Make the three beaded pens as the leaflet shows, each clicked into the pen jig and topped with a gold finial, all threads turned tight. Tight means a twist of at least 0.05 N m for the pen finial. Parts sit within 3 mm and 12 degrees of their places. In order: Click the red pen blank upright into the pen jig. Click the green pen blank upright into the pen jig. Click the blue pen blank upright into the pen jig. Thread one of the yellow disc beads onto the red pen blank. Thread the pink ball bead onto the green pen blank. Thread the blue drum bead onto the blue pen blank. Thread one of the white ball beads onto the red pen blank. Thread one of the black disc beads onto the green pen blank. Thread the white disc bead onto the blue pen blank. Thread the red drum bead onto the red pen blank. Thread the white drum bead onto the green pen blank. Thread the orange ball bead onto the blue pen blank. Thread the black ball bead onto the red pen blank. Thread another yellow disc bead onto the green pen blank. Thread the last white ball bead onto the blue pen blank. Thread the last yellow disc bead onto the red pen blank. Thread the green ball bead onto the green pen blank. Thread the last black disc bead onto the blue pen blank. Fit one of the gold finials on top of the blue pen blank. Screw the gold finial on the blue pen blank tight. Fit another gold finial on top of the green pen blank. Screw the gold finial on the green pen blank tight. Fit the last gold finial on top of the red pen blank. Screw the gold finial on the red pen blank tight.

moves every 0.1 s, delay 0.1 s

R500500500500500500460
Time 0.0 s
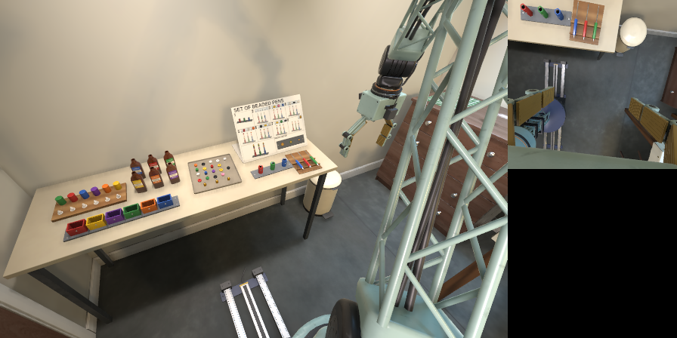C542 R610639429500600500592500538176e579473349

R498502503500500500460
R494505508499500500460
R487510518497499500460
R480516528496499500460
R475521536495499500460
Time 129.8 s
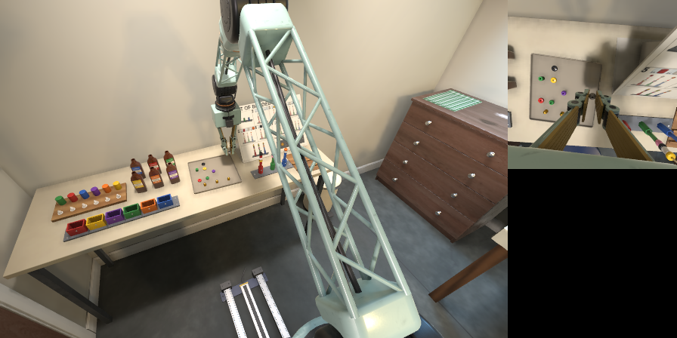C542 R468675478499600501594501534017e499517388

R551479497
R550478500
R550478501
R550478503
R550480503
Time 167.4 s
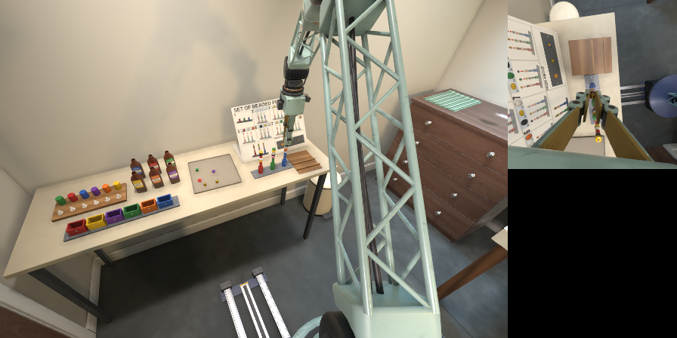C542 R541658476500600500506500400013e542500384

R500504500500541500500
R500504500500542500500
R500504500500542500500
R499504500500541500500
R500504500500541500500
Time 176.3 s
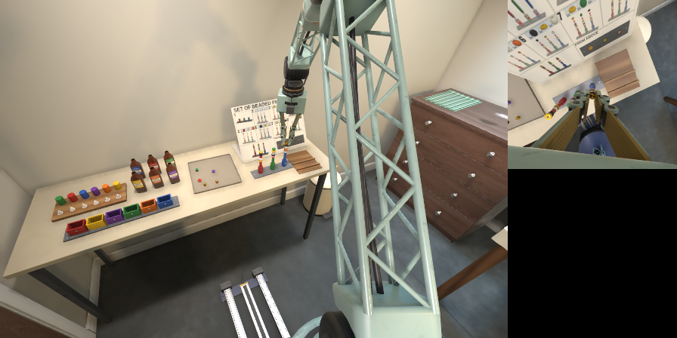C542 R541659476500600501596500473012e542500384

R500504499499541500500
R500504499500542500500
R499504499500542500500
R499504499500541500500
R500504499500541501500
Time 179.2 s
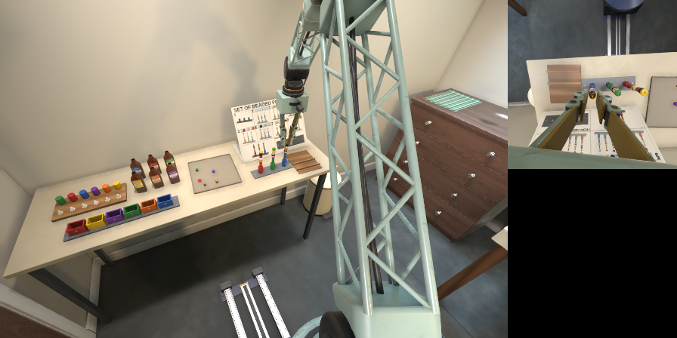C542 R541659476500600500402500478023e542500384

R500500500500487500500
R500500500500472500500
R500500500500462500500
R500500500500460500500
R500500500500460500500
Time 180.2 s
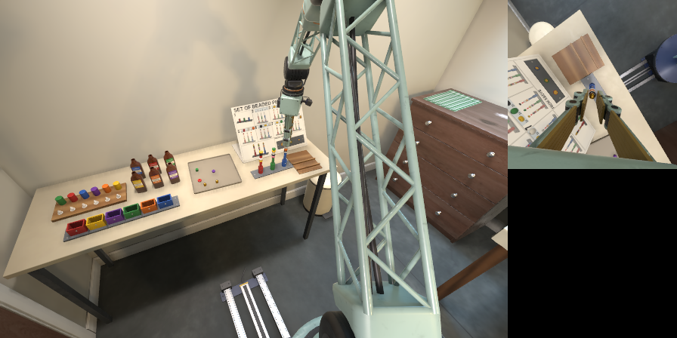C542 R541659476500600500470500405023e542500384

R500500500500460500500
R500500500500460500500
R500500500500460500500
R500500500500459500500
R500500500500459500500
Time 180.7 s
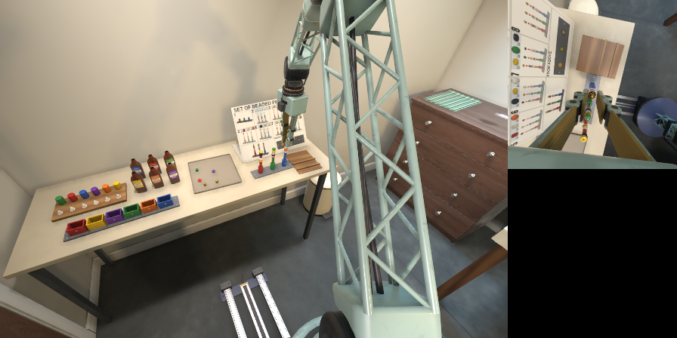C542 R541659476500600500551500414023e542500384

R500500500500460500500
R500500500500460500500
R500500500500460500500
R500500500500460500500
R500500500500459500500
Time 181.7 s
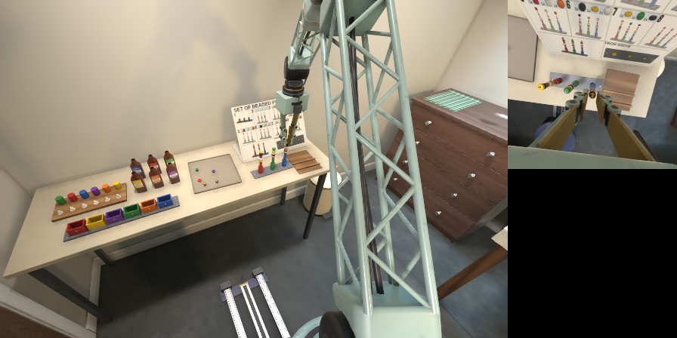C542 R541659476500600500588500547023e542501384

R500500500500459500500
R500500500500460500500
R500500500500460500500
R500500500500460500500
R500500500500459500500
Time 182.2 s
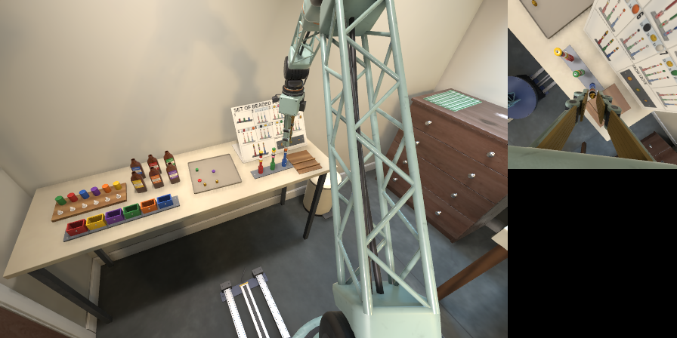C542 R541659476500600500531500595023e542501384

R500500500500459500500
R500500500500460500500
R500500500500460500500
R500500500500460500500
R500500500500460500500
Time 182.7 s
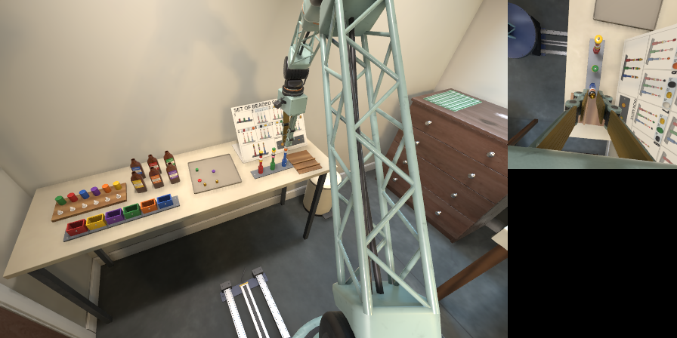C542 R541659476500600500456500590023e542501384

R500500500500460500500
R500500500500460500500
R500500500500463500500
R500500500500469501485
R500500500500480501500
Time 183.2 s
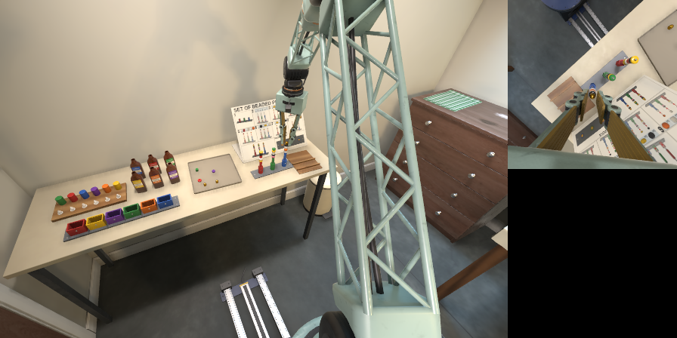C542 R541659476500600500407501537023e542501384

hold
hold
hold
R500501500
R500503500
R500504500500511500500
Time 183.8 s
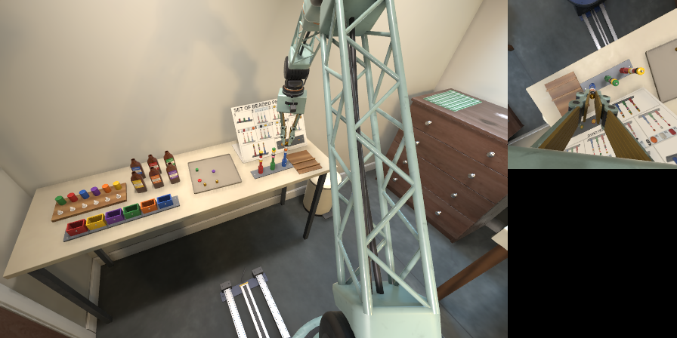C542 R541659476500600500402500520013e542501384

R500504500500527500500
R500504500500537500500
R500504500500540500500
R500504500500541500500
R500504500500541500500
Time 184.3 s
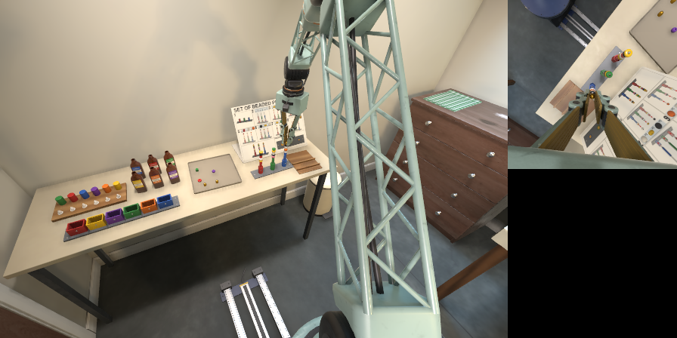C542 R541659476500600500422500563013e542501384

R500504500500541500500
R500504500500542500500
R500504500500542500500
R500504500500541500500
R500504500500541500500
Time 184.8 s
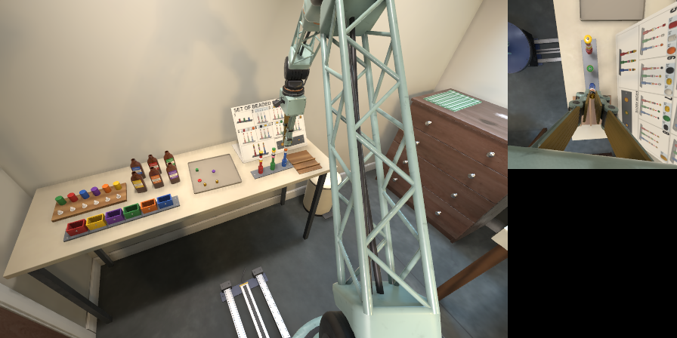C542 R541659476500600500488500599013e542501384

R500504500499541500500
R500504500499541500500
R500504500500541500500
R500504499500541500500
R500504499500541500500
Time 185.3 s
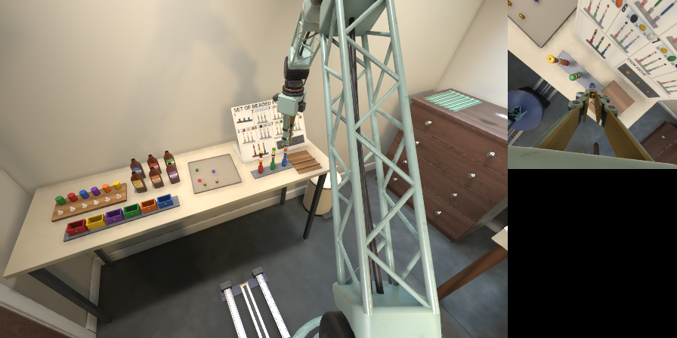C542 R541659476500600500560500580013e542501384

R500504500499541500500
R500504500499541500500
R500504500499541500500
R500504499500541500500
R500504499500541500500
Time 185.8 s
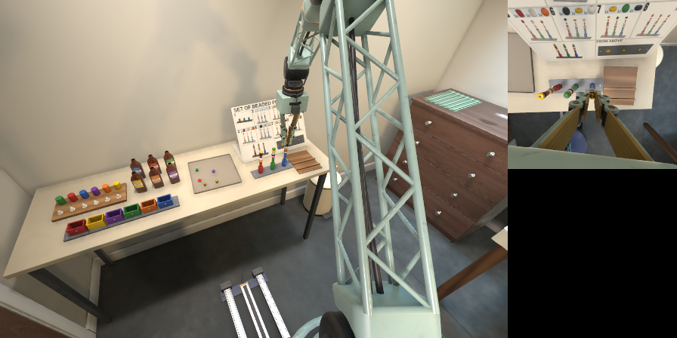C542 R541659476500600500597500524013e542501384

R500504499500541500500
R500504500500542500500
R500504500499541500500
R500504500499541500500
R500504499500541500500
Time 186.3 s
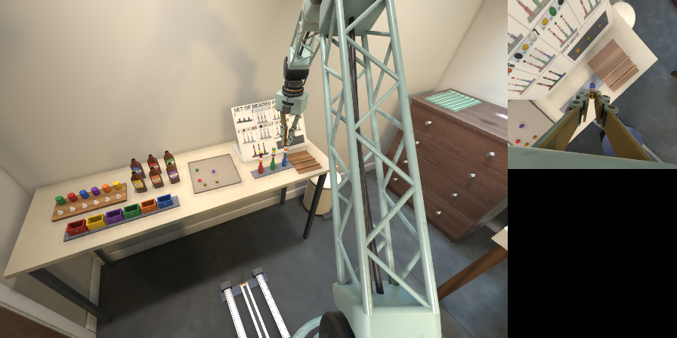C542 R541659476500600500582500443013e542501384

R500504499500541500500
R500504499500541500500
R500504500500542500500
R499504500500541500500
R500504500500541500500
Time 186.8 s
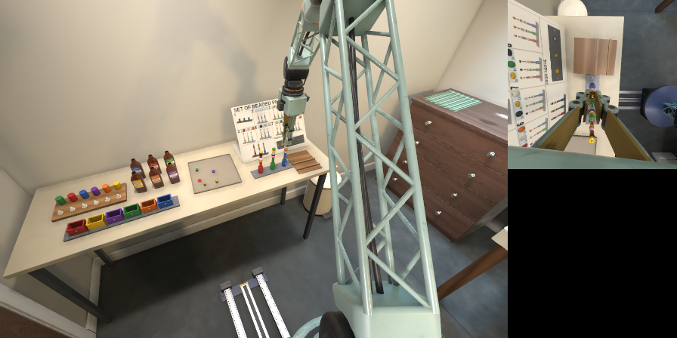C542 R541659476500600500520500402013e542501384

R500504500500541501500
R500504500500541501500
R500504500500541500500
R499504500500541500500
R500504500500541500500
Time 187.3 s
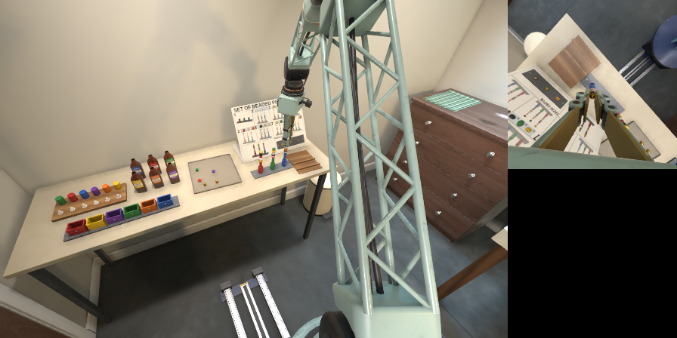C542 R541659476500600500447500415013e542501384

R500504500500541500500
R500504500500538500500
R500504500500532500500
R500504500500522500500
hold
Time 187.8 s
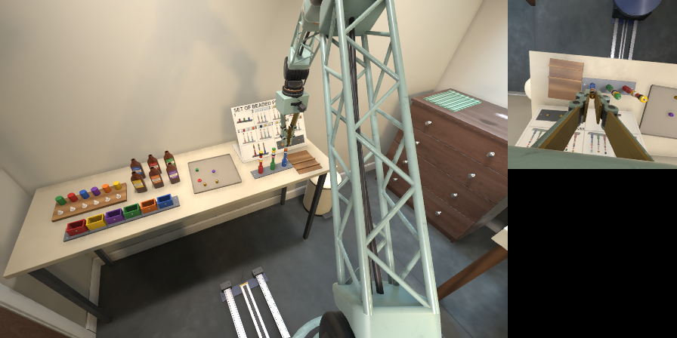C542 R541659476500600500405500470013e542501384

hold
R500500500
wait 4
R500500500500500500510
R500500500500500500509
hold
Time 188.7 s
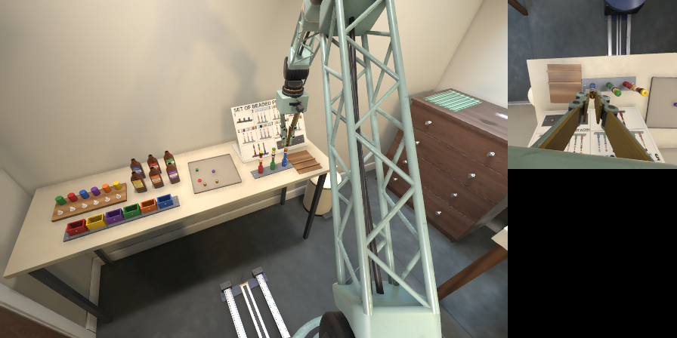C542 R541659476500600500403500477013e542501384

hold
R500500500500493500500
R500500500500479500500
R500500500500467500500
R500500500500462500500
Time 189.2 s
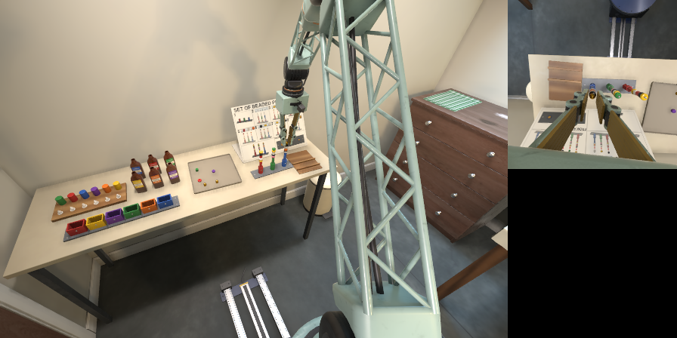C542 R541659476500600500407500464022e542500384

R500500500500460500500
R500500500500459500500
R500500500500459500500
R500500500500460500500
R500500500500460500500
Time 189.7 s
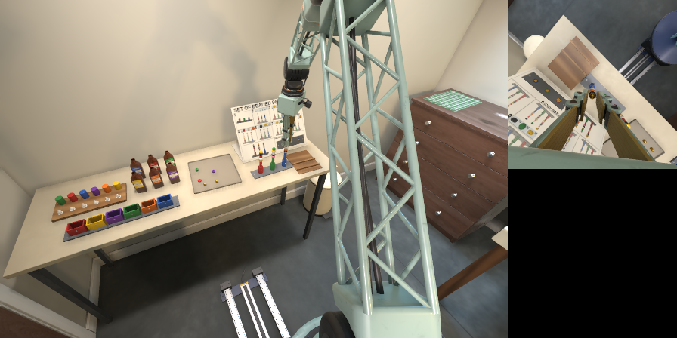C542 R541659476500600500456500410022e542500384

R500500500500459500500
R500500500500460500500
R500500500500460500500
R500500500500460500500
R500500500500459500500
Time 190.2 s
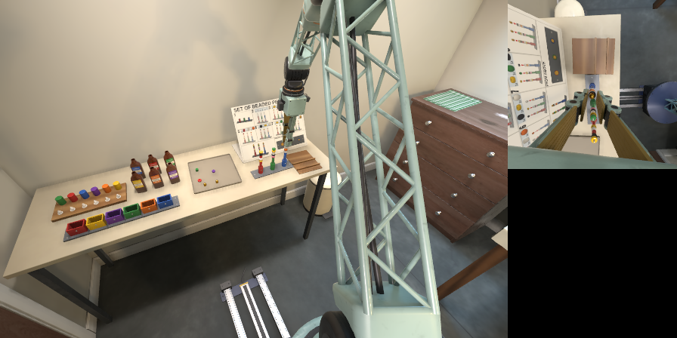C542 R541659476500600500530500405022e542500384

R500500500500459500500
R500500500500460499500
R500500500500460499500
R499500500500460500500
R500500500500460500500
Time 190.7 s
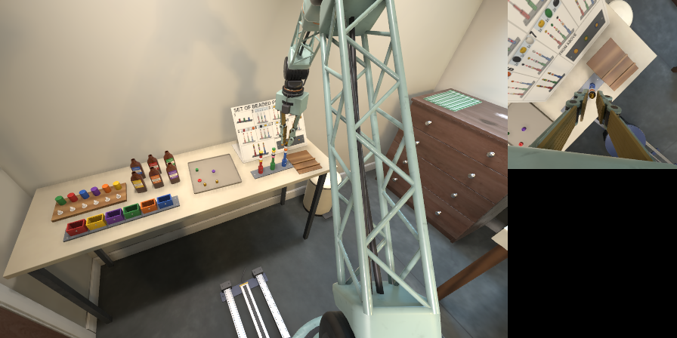C542 R541659476500600500588500452022e542500384

R500500500500460500500
R500500500500460500500
R500500500500459500500
R500500500500459500500
R500500500500460500500
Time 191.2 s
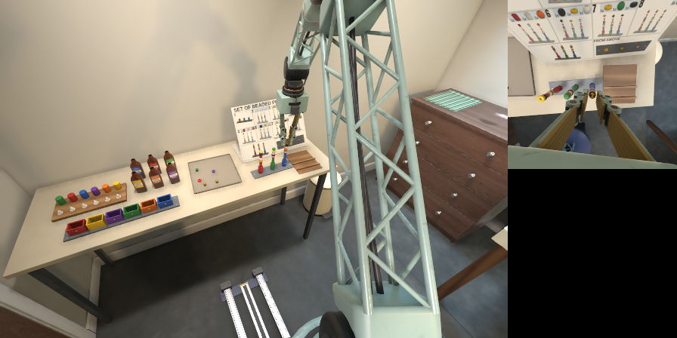C542 R541659476500600500596500526022e542500384

R500500500500460500500
R500500500500460500500
R500500500500460500500
R500500500500460500500
R500500500500459500500
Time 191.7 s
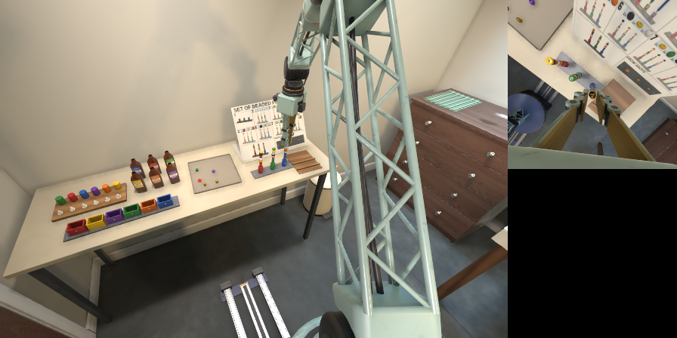C542 R541659476500600500552500586022e542501384

R500500500500459500500
R500500500500460500500
R500500500500460500500
R500500500500460500500
R500500500500460500500
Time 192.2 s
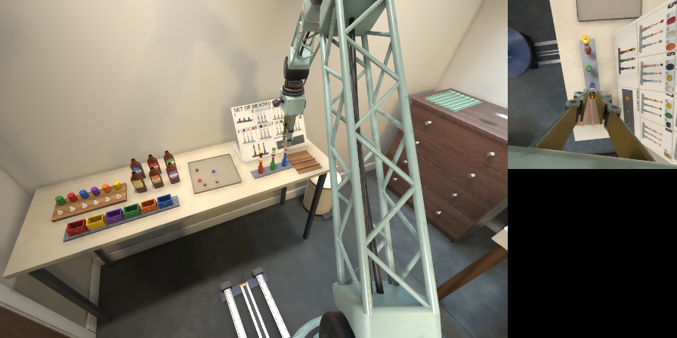C542 R541659476500600500477500597022e542501384

R500500500500460500500
R500500500500460500500
R500500500500463500500
R500500500500469500486
R500500500500480500500
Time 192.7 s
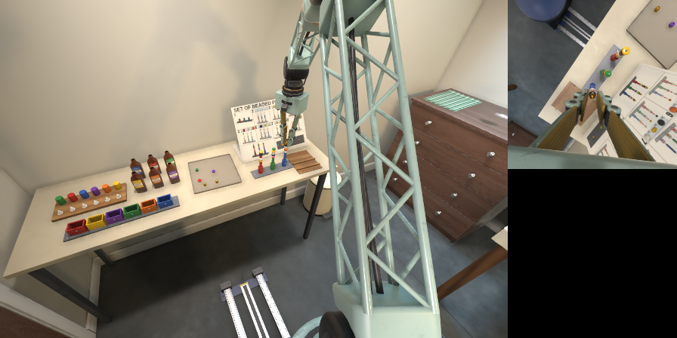C542 R541659476500600500418500557022e542501384

R500500500500492500500
hold
hold
R500501500
R500503500500500500495
R500504500500509500500
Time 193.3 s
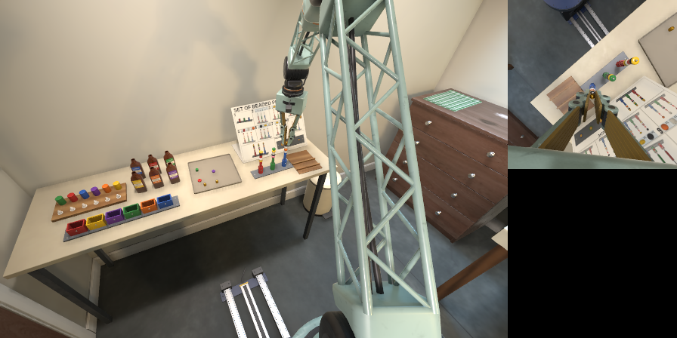C542 R541659476500600500409500541013e542501384

R500504500500524500500
R500504500500535500500
R500504499500539500500
R500504499500541500500
R500504500500541500500
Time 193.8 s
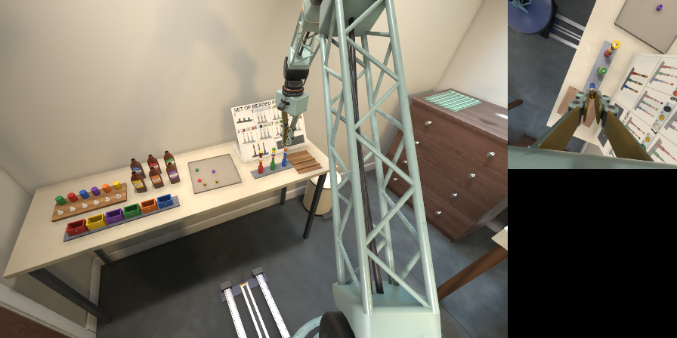C542 R541659476500600500441500581013e542501384

R500504500500540500500
R500504500500540500500
R500504500500541500500
R500504500500541500500
R500504500500540500500
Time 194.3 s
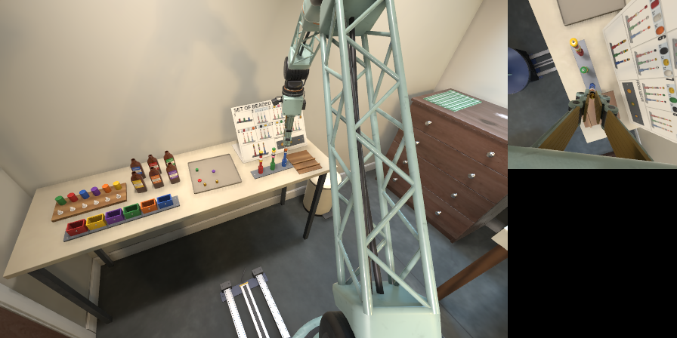C542 R541659476500600500513500599013e542501384

R500504500500540500500
R500504500499541500500
R500504500499541500500
R500504500500541500500
R500504499500541500500
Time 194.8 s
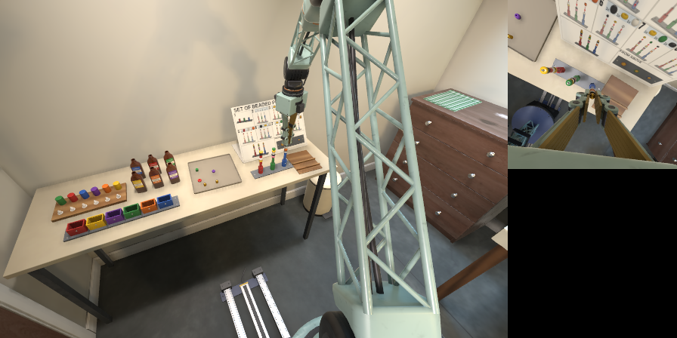C542 R541659476500600500577500563013e542501384

R500504499500541500500
R500504500500540500500
R500504500500540500500
R500504500499541500500
R500504499500541500500
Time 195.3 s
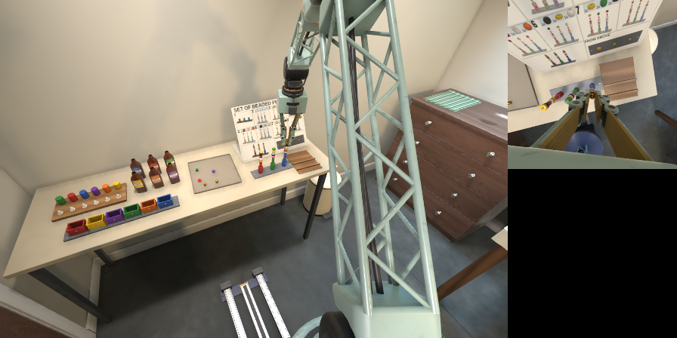C542 R541659476500600500600500493013e542501384

R500505499500540500500
R500505499500540500500
R500505500499541501500
R500505500500541501500
R500506500500541500500
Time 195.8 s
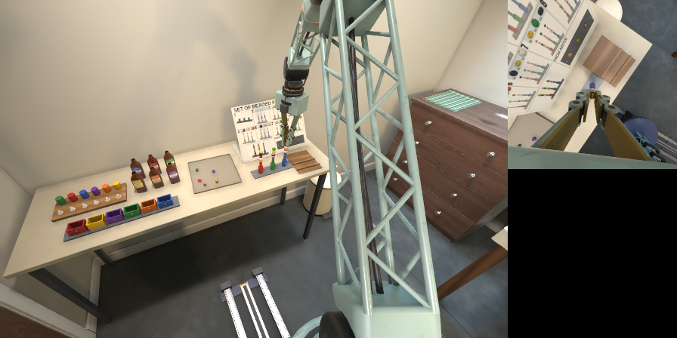C542 R541659476500600500568500427013e542501384

R499506499500541500500
R500506500499541500500
R500505500500540500500
R500505500500540500500
R500504499500541500500
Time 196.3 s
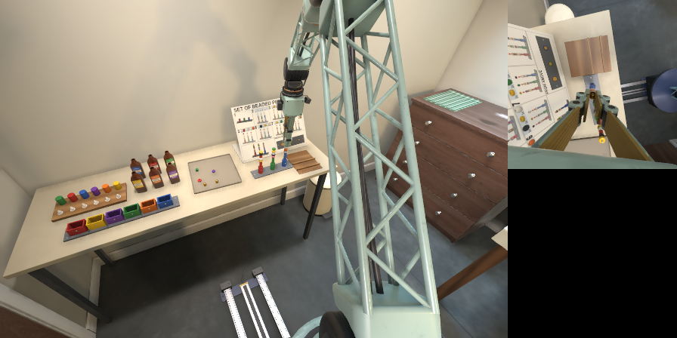C542 R541660476500600500499500400013e542501384

R500504500500541500500
R500504500500541500500
R500504500500541500500
R500504500500541500500
R500503500500540500500
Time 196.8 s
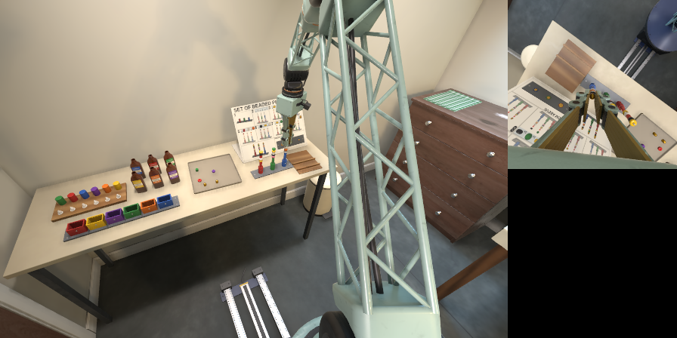C542 R541660476500600500431500428013e542501384

R500503500500536500500
R500503500500530500500
R500502500500519500500
hold
hold
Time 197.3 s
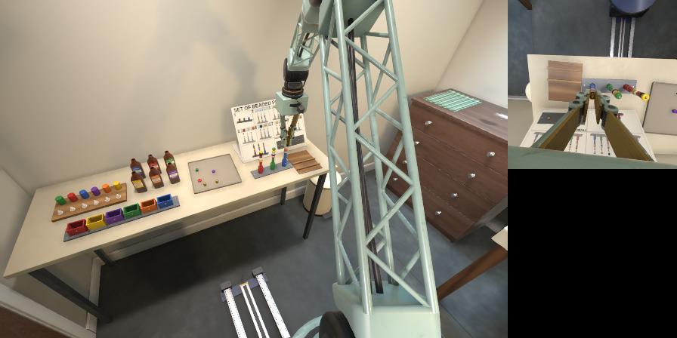C542 R541660476500600500404500471013e542501384

R500505500
R500508500
hold
hold
hold
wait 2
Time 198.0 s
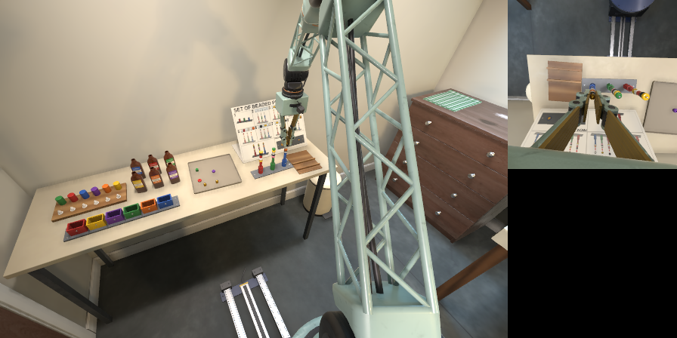C542 R541660476500600500404500471013e542501385

R500501501
hold
hold
hold
R500500500
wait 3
R500500500500500500513
hold
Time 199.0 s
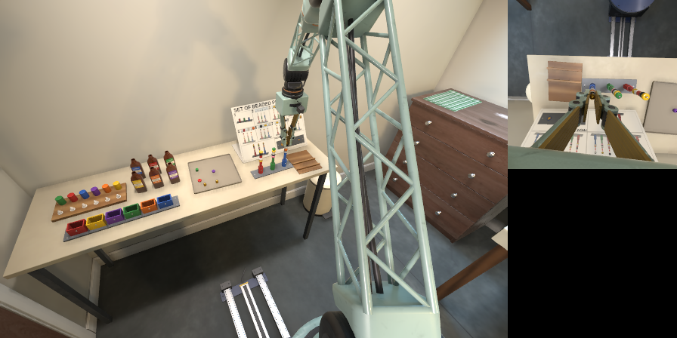C542 R541660476500600500404500471013e542501384

hold
hold
hold
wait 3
R500497500
R499493499
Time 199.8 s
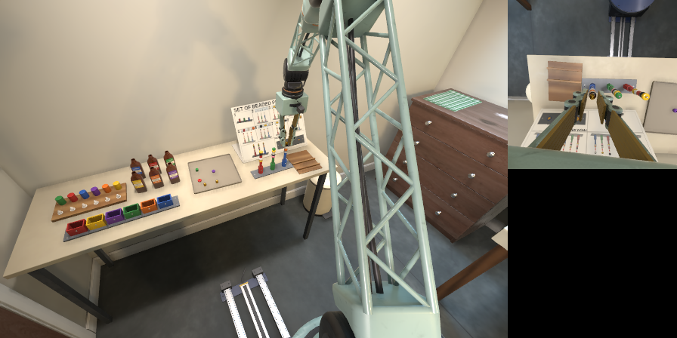C542 R541660476500600500404500471026e542501384

R497483498
R494476498500498500500
R486479495500488500500
R478490492499477500500
R469498489499469500500
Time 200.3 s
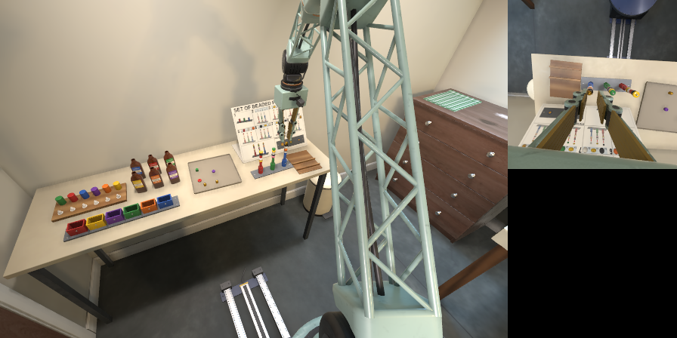C542 R538652475500600501407500464026e540496380

R464500486499465500500
R461501485499464500500
R461501486500464500500
R461501486500464501500
R462500486499464501500
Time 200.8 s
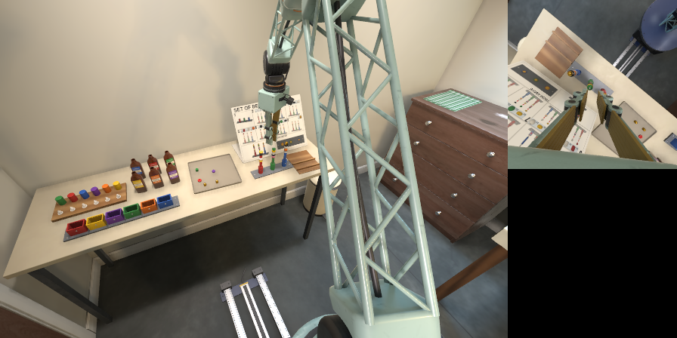C542 R521651469501600500441501419026e530493376

R462502486499464501500
R462504486499464501496
R463507486499464501500
R465511487499464501500
R467516488500464501500
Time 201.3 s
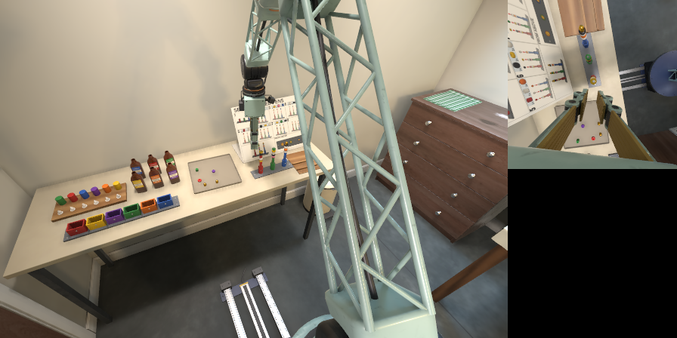C542 R499653461501600500512500401022e518492373

R468519488500464501500
R468522488500464501500
R468525489500464501500
R469526488500464501500
R470525489500464501500
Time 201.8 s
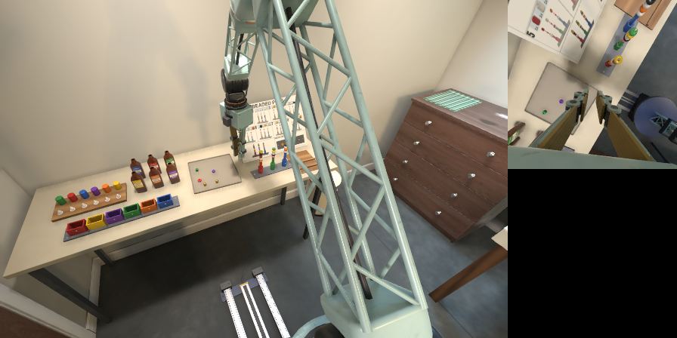C542 R481664454501600500572500431022e506496374

R470525489500464501500
R470526489500464501500
R469526488500464501500
R470524489500466501500
R474521490500470501500
